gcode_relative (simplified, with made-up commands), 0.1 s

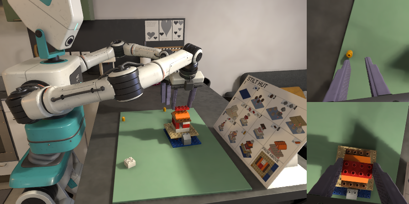R 578 -29 1056, -2 37 -93, 100 7 0, 63. L 553 225 977, -2 -1 -100, 42 -91 0, 31. Base. Camera 353 -867 1415, 11 92 -37, 99 -13 -2

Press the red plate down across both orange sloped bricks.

T1 G91 G1 X0.0 Y-0.3 Z-2.6 A0.0 B0.0 C0.0 S52.9
T2 G91 G1 X-0.4 Y5.0 Z-7.5 A0.1 B-0.4 C-2.9 S31.4
